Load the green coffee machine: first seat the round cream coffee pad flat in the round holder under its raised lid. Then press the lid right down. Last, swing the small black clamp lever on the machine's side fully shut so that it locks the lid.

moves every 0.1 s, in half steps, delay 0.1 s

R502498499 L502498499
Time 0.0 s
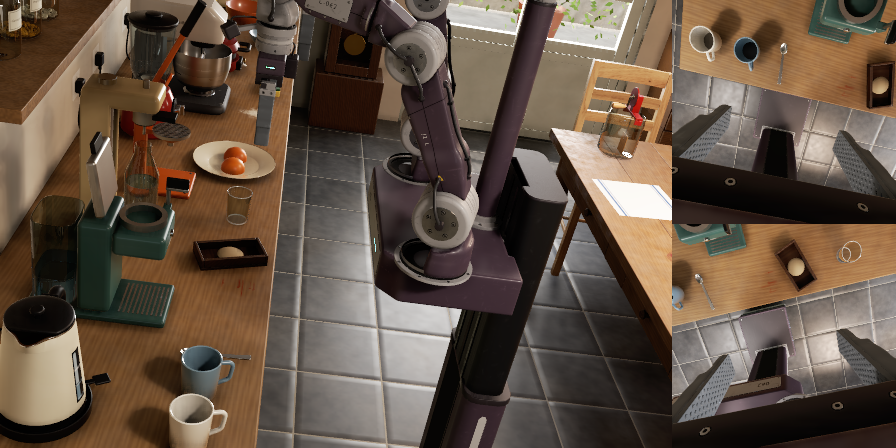C530 R508639673500600500500500600110e565598666 L493655600500600500500500600110e552602580

R500510500500502500500
R497528503500508500500
R492554507500514500500
R486576510500520500496
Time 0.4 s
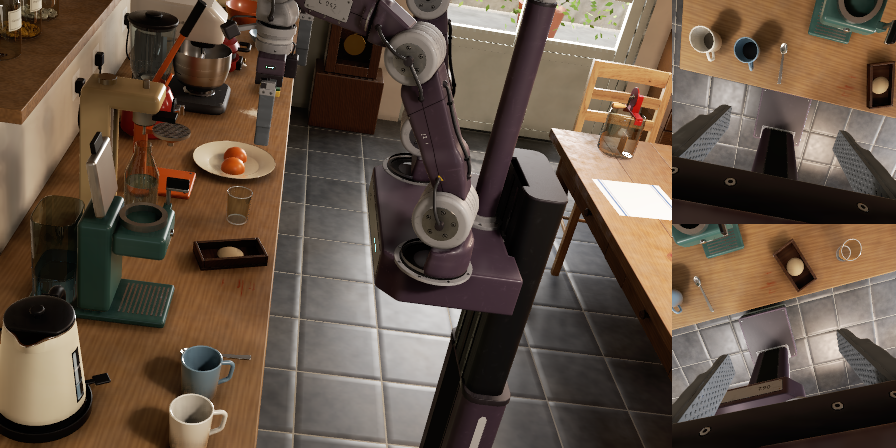C530 R507643673500600500504500600110e565598666 L493655600500600500500500600110e552602580

R485592513501524502500
R483600513501526502496
R481604514501528502500
R479604513501528502500
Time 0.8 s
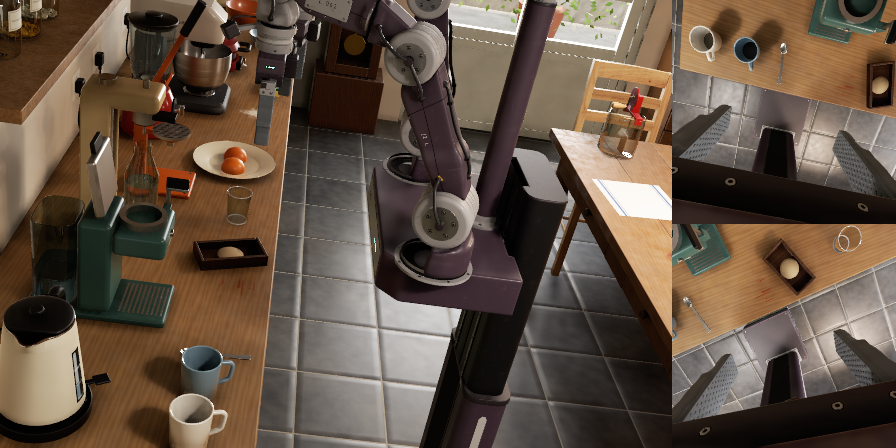C530 R503664676501600500522500598104e566598666 L493655600500600500500500600110e552602580

R479604513501528502500
R481604514501528502497
R481604514501528502500
R481604514501528502500
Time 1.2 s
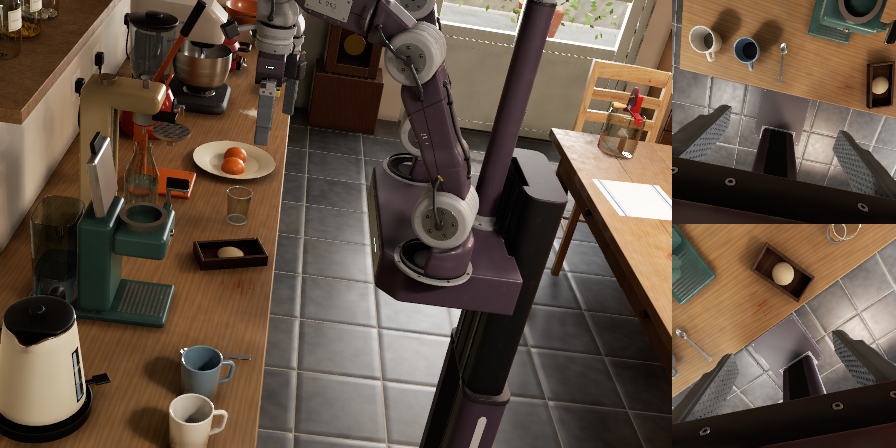C530 R499684679501600500539500592101e559599668 L493655600500600500500500600110e552602580

R481604514501530502500
R481604514501530502496
R479604515501528502500
R479604515501528502500
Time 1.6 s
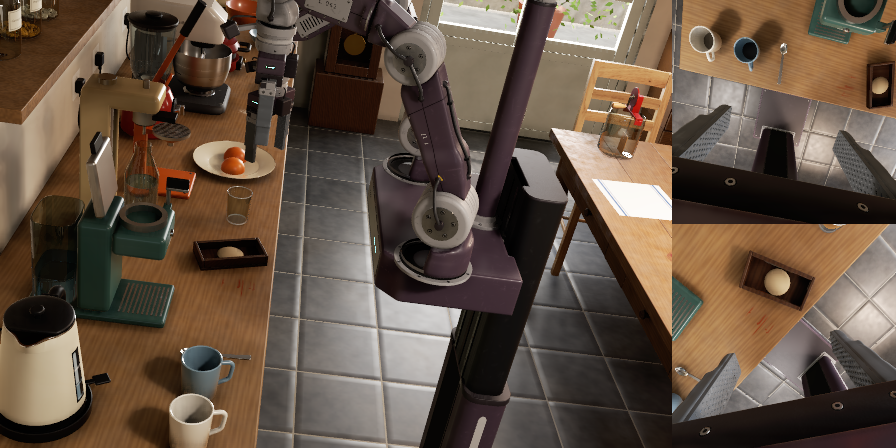C530 R494709682501600499560500580097e547604671 L493655600500600500500500600110e552602580

R481604514501528504500
R481604514501530504497
R481604514501530502500
R479604515502528501500
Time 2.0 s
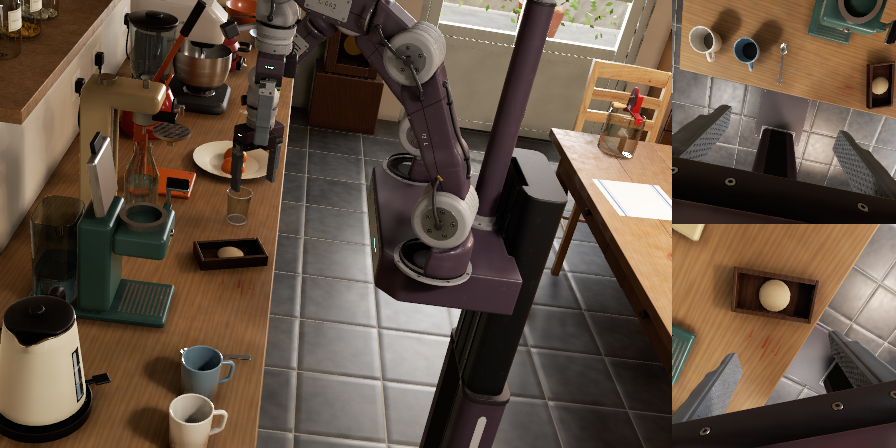C530 R490732685501600499575500566094e533614675 L493655600500600500500500600110e552602580

R479604515502528501500
R479604513501528504497
R479602513501526504500
R481598514501524502500
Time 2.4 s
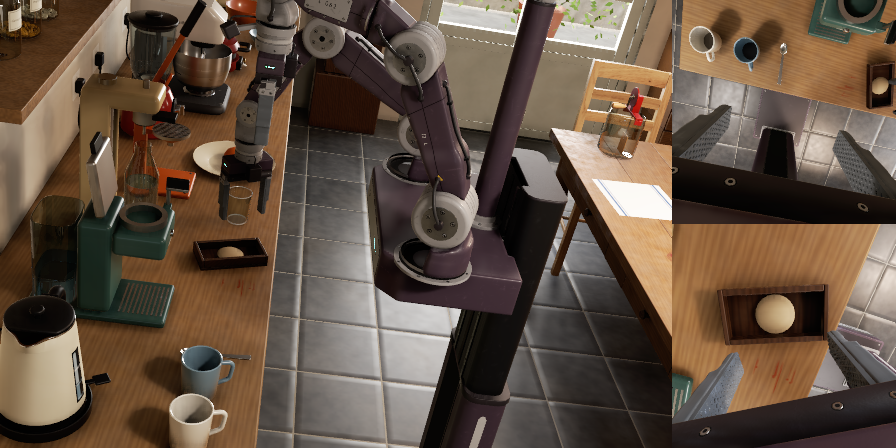C530 R486751688501600500586499551091e520630679 L493655600500600500500500600110e552602580

R484582511501522502500
R488562508501516504500
R493536504501510504500
hold
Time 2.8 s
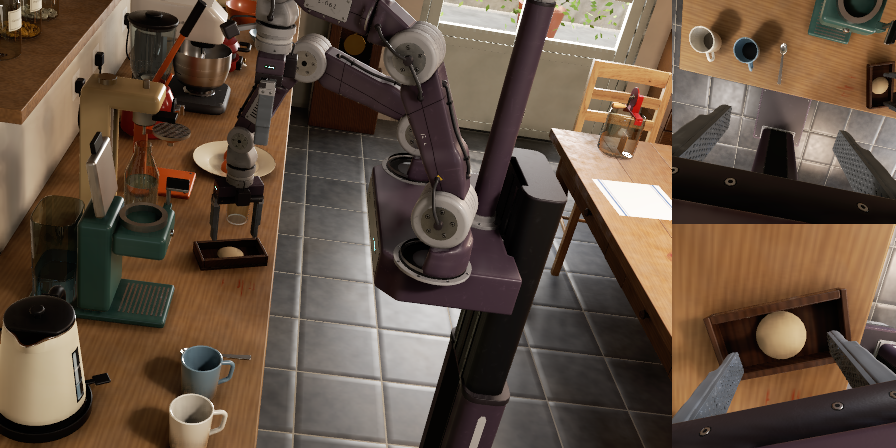C530 R482769690501600500593499537091e513646682 L493655600500600500500500600110e552602580

hold
hold
hold
hold
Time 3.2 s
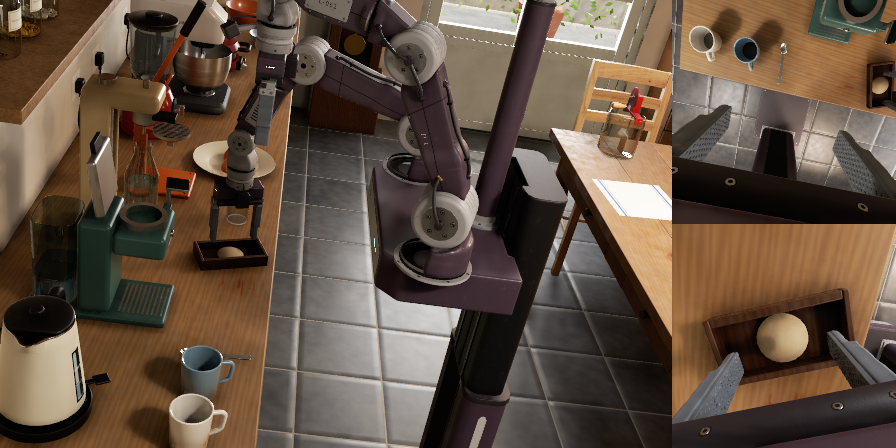C530 R482771691500600500594500535091e512647683 L493655600500600500500500600110e552602580

R501498498
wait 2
R502500499500500500493
R502512499
R502528499500500500490
R500538500
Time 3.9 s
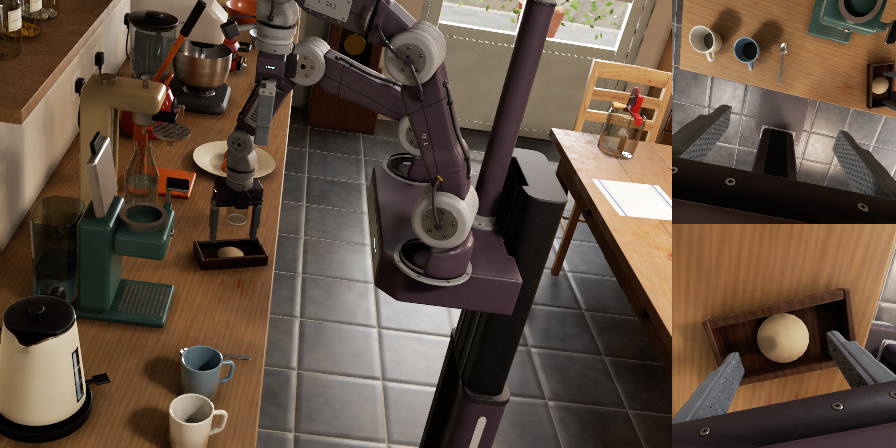C530 R482771691500600500594500535090e512648683 L493655600500600500500500600110e552602580

R500540500
R502538499
R502532499
R502516499
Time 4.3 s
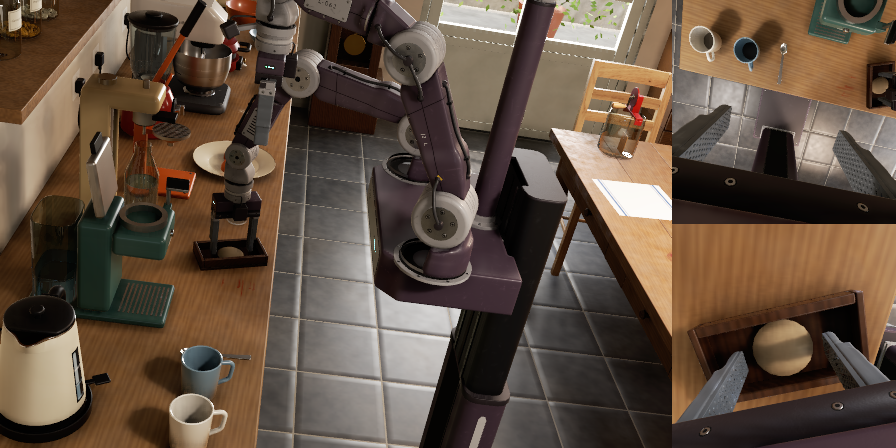C530 R482781691500600500593500535081e510656683 L493655600500600500500500600110e552602580

R502504499
hold
R503498497502500499481
hold
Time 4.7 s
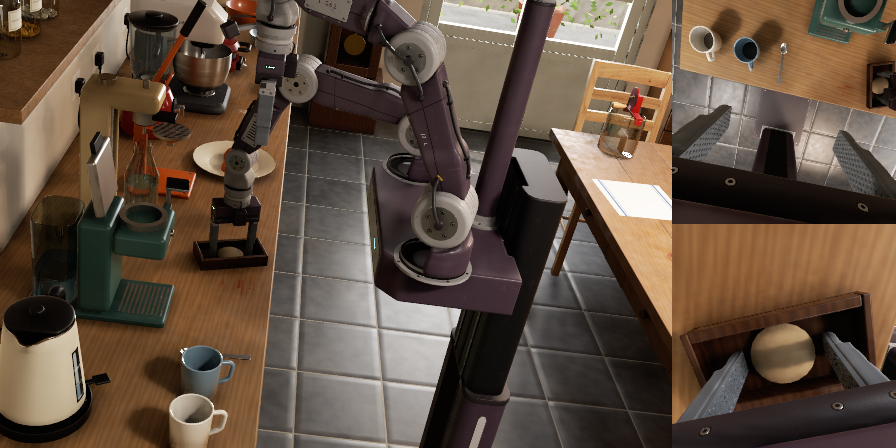C530 R482783691500600500593500535081e510658683 L493655600500600500500500600110e552602580

hold
hold
hold
hold
R502478499500496500500
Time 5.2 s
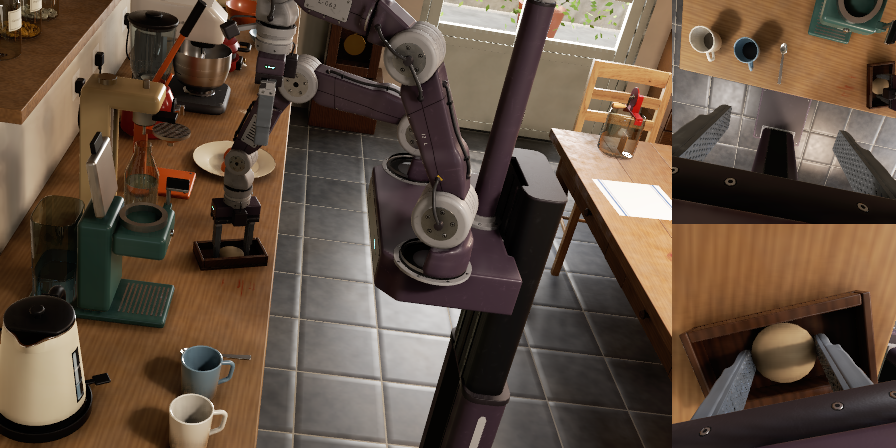C530 R482783691500600500593500535065e510658683 L493655600500600500500500600110e552602580

R502456499501494502500
R501428498501490502500
R501406496501484502500
R497392489501478502500
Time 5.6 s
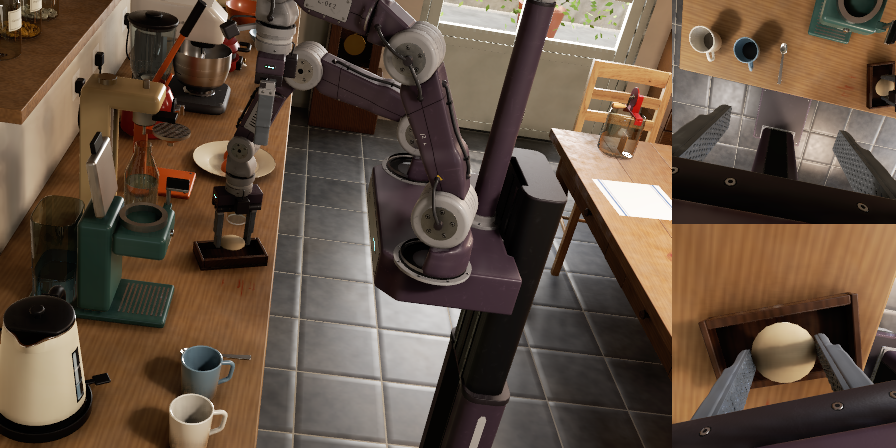C530 R481772691499600501591501541065e511650682 L493655600500600500500500600110e552602580

R490390480501474504500
R483392472503468503500
R479396465503464503500
R475400459503462503500
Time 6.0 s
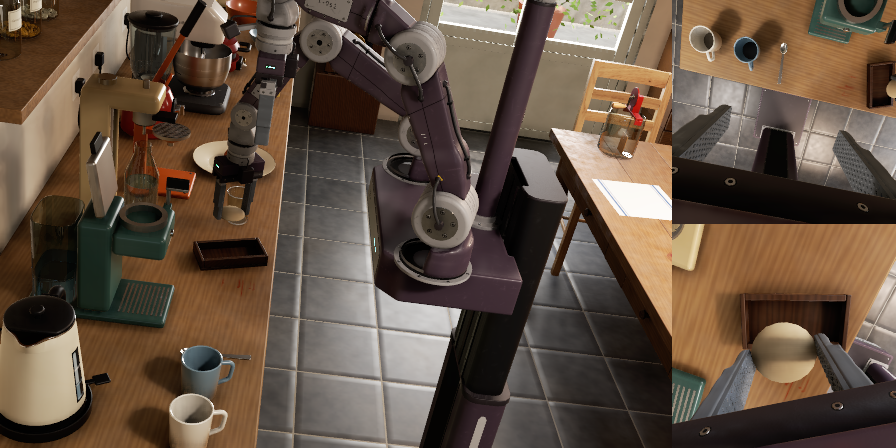C530 R479749686495600502581503559065e518632678 L493655600500600500500500600110e552602580

R475402459501462504500
R475402459501462504500
R475402459501462504500
R475404457503460503500
